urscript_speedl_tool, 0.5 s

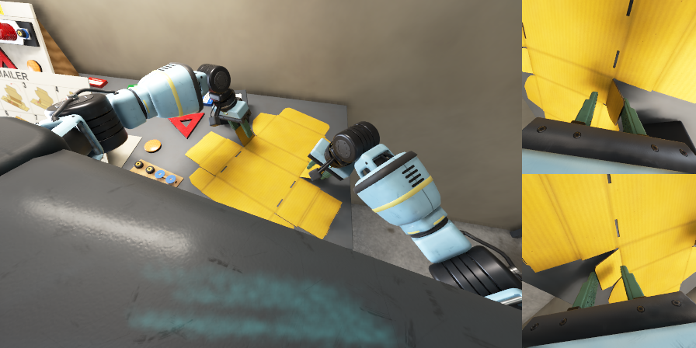R 172 540 376, -14 94 30, -79 -29 53, 40. L -60 535 533, 33 94 -2, -79 29 54, 40. Base. Head 21 56. Camera 586, 0 83 56, 100 0 0

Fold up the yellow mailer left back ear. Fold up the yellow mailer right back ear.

speedl(in_tool([0.002, 0.122, 0.014, -0.18, 0.00, 0.03]), a=5) # right
rq_move(162) # right
speedl(in_tool([0.001, -0.122, 0.014, 0.17, 0.00, -0.03]), a=5) # left
rq_move(163) # left
set_base([0.000, 0.000, 0.000])
set_head([0.00, 0.00])
